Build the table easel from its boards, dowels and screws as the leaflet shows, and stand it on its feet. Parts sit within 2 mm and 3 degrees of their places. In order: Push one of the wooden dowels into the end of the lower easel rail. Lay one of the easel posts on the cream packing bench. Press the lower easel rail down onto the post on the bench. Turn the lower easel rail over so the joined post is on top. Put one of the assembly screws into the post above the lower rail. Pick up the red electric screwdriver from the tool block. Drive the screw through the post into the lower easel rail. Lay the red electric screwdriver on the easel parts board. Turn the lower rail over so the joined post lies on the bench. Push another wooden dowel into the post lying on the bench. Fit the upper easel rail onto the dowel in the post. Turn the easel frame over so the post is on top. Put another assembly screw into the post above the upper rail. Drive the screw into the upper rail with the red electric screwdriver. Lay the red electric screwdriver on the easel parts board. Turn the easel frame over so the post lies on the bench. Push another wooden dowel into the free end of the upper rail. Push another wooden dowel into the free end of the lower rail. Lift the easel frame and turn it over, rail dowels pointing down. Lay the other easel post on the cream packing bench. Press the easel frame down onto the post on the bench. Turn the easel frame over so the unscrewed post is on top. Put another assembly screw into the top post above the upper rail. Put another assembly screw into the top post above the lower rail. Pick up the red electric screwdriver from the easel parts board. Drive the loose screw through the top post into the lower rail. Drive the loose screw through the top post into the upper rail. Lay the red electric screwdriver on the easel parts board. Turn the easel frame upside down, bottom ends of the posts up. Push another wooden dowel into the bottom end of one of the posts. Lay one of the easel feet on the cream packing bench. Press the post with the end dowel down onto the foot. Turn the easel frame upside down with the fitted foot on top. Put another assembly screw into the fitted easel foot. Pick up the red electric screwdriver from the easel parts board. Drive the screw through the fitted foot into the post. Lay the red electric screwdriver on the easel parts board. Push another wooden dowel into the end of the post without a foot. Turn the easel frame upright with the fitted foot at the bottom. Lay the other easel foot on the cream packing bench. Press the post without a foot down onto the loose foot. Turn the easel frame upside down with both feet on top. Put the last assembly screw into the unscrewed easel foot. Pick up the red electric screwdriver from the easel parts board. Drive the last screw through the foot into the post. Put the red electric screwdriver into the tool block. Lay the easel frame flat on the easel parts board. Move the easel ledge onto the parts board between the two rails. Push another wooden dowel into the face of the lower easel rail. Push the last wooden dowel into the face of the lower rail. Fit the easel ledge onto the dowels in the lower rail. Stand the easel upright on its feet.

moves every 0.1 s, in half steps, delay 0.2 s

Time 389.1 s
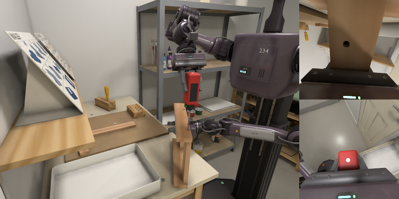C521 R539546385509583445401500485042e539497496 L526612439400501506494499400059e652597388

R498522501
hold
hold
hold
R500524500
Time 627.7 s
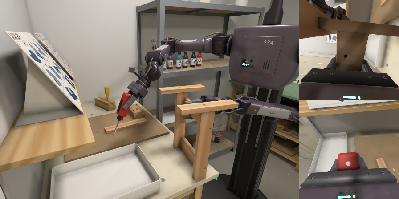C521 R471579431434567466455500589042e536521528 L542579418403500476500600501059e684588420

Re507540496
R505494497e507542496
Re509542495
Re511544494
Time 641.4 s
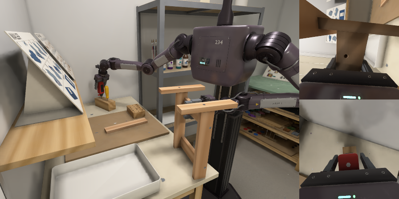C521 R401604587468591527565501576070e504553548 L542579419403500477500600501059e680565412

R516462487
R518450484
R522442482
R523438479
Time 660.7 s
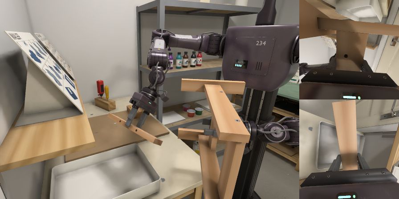C521 R486586393455579457443438446049e520507494 L551579383402500521479502402059e694565359

L503494501
hold
hold
R502498504
R503498505e500492491
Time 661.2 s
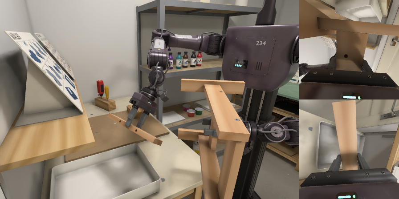C521 R486586393456579458442439446049e520507494 L551579383402500521479501402059e694564359

Re500492491
hold
hold
hold
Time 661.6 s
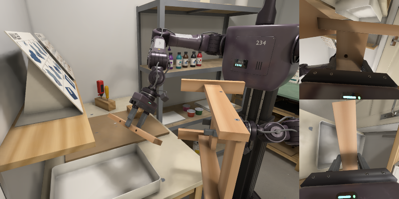C521 R486586393456579458442439446049e520506494 L551579383402500521479501402059e694564359

hold
B500500498
B501501495
B501501493
B502501491
B502501489
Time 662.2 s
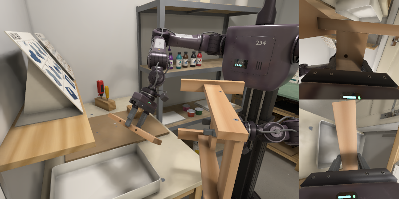C521 R485586394455579458442439447049e520506495 L550579384402500522478501402059e693564358

B503502487
B503502486
B503502485
B503502484
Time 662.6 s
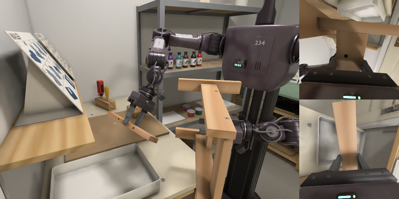C521 R482586399454579460440439449049e521506499 L547579386403500526474501403059e688564355

B503502483
R502496504 B503502483
B503502484
B503502484
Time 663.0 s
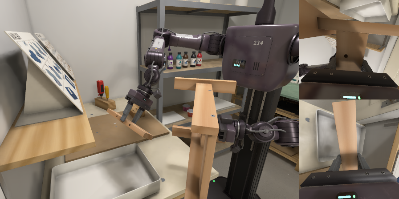C521 R479586405452579462438439452049e522506503 L543579389405500530470501405059e682564351

B503502485
B502502486
B502502488
B502501490
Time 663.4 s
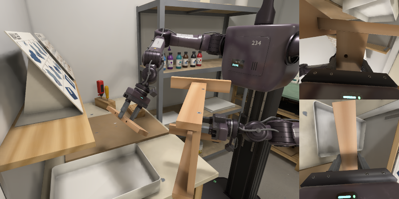C521 R476586412450579464435439455049e524506507 L539579392406500535465501406059e677564348

B502501492
B501501494
B500500496
hold
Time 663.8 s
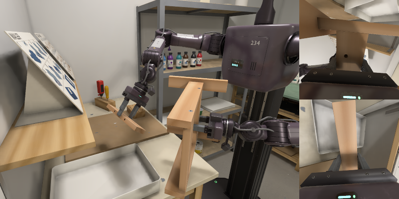C521 R474586416449579466434439457049e525506510 L537579395407500538462501407059e673564346

hold
B501501499
hold
B500500498
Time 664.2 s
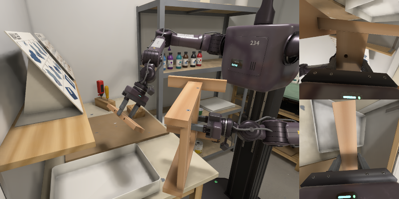C521 R474586417449579466434438457049e525506510 L537579395408500538462501408059e673564346

B500500497
B501500496
B501501496
B501501496
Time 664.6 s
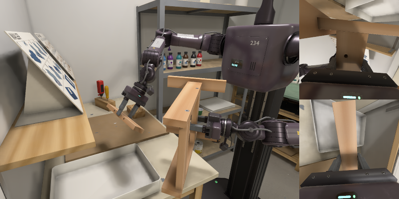C521 R473586418449579467433439458049e526506511 L536579395408500539461501408059e672564345

B501501495
B501500495
B501500495
B501501494
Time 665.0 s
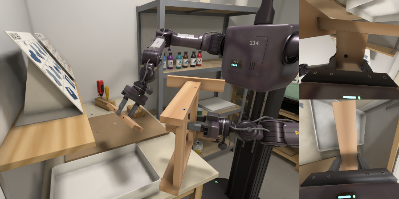C521 R473586419448579467433439459049e526506512 L535579396408500540460501408059e670564345

B501501493
B501501493
B501501493
B502501492
